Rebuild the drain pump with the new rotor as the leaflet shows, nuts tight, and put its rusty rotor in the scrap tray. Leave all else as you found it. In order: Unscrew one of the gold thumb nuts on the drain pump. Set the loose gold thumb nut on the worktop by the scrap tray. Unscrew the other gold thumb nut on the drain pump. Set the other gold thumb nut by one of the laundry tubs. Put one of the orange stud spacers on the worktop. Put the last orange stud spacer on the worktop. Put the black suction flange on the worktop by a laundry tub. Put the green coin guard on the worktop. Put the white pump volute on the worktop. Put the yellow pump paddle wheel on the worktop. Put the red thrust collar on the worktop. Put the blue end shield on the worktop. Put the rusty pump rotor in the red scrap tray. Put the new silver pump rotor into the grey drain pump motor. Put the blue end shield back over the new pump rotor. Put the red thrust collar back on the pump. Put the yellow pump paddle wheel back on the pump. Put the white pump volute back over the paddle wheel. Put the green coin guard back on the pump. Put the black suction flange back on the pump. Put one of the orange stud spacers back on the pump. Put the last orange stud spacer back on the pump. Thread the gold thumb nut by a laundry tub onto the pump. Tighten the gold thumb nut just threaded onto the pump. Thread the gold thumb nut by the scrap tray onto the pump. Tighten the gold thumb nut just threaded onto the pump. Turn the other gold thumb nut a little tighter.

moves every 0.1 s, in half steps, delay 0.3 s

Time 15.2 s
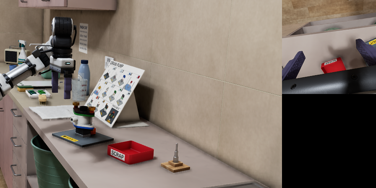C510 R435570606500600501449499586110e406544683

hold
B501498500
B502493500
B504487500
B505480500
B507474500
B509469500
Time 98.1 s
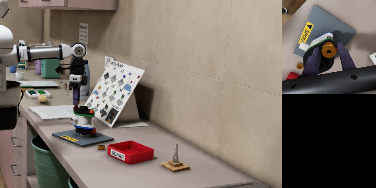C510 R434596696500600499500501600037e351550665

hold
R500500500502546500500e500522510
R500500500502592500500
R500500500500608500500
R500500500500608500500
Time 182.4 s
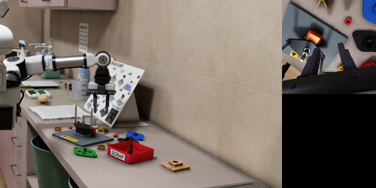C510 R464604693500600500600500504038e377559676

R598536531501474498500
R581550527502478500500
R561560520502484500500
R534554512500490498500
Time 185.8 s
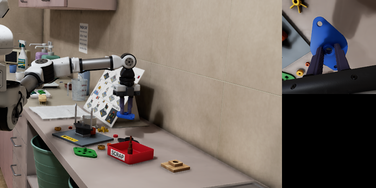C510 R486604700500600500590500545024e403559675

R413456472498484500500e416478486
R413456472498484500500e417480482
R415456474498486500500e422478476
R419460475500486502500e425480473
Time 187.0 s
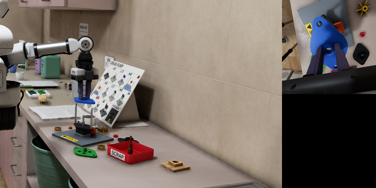C510 R444589687500600500575500566024e358549667

hold
R500506500
R500514500
R500518502
R500518502
R500524500
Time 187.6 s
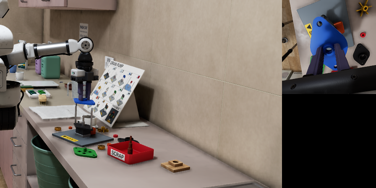C510 R444590687500600500576500566024e358549668

R500534500
R500548500500498500500
R500556500
R502558500
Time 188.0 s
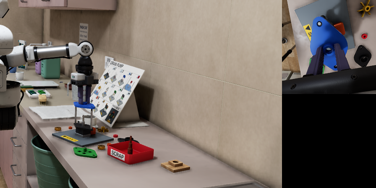C510 R444594687500600500576500566024e357551668

R500548500
R500534500
R500524500
R500520500
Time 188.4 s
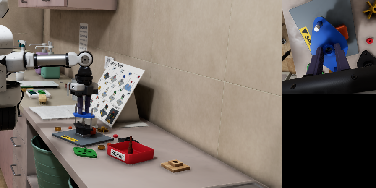C510 R444605687500600500575500566024e356556670

R500520500
R500520500
R500518500
hold
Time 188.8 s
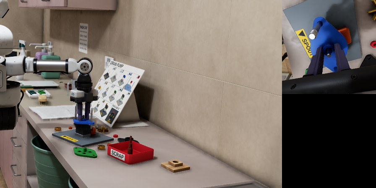C510 R444612687500600500575500566024e356558670

hold
hold
R500504502500500500515
R500502502
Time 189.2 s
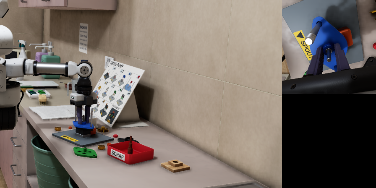C510 R444615687500600500575500566024e355560671

hold
hold
hold
hold
hold
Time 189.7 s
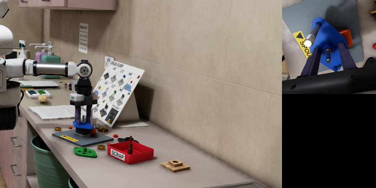C510 R444615687500600500575500566039e355560671

hold
R500482498
R500464500
R502442501
R506432500500504500500e514476497
R520448505500514500500
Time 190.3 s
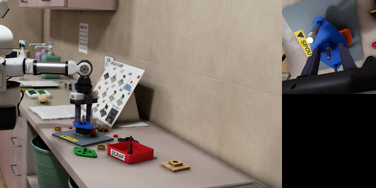C510 R444613687500600500575500566039e355559671

R532476511500524500496
R543502516500530502500
R548518517500534500500
R549526516500534500500
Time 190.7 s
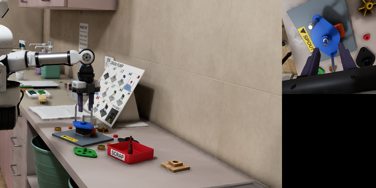C510 R447601688500600500580500560039e358555670

R548528517500534500500
R549528516500536500500
R549526516502536500500
R549526516502534500500
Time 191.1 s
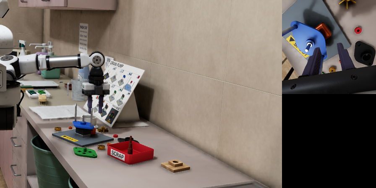C510 R457605692500600500592501539035e368558674

R548526517501534498500
R548530517500534498500
R548536517500534500500
R541550515502530500500
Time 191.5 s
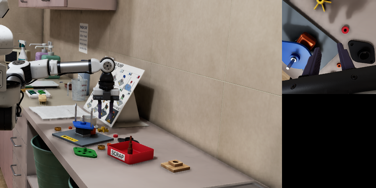C510 R468611695500600500599500513035e379562677

R532560513502522500500
R518552508502512500500
R507536502500506500500
R502518500
